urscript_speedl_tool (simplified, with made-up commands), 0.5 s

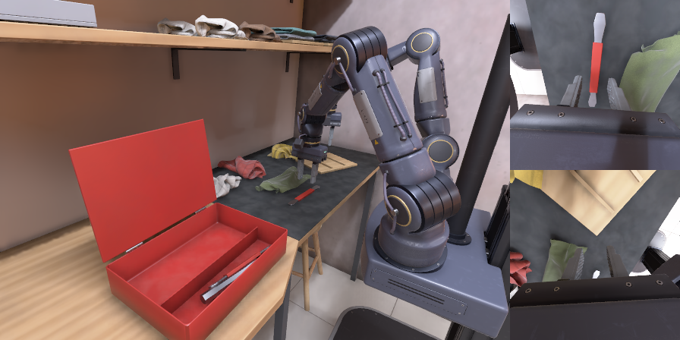R 289 330 1131, 0 100 0, 97 0 -25, 37. L 190 399 921, 0 100 0, -77 0 64, 41. Base. Camera 471, 1 38 93, 100 -2 0

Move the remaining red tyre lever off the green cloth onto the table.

right: speedl(in_tool([0.000, 0.000, 0.000, 0.00, 0.00, 0.00]), a=5)
right: rq_move(169)
left: speedl(in_tool([0.001, 0.000, 0.066, 0.00, 0.00, -0.02]), a=5)
left: rq_move(170)
set_base([0.000, 0.000, 0.000])
